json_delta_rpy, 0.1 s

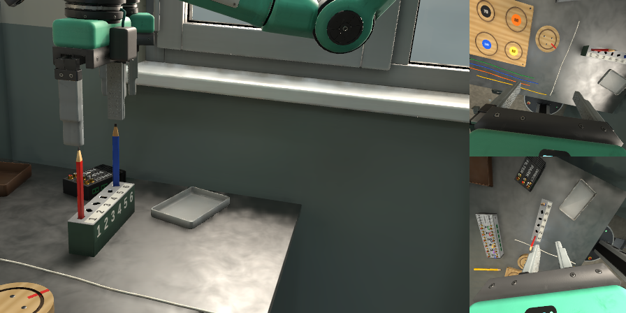R 665 -192 272, -1 -1 -100, -89 -46 1, 32. L 593 54 283, 0 0 -100, 0 -100 0, 110. Camera 331 630 457, 15 -94 -32, -98 -18 6

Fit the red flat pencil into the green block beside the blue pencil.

{"right": {"position": {"x": 8.3, "y": 14.9, "z": -0.5}, "rotation": {"roll": 0.4, "pitch": -0.1, "yaw": -4.1}}, "left": {"position": {"x": 0.0, "y": 0.5, "z": 0.0}}}
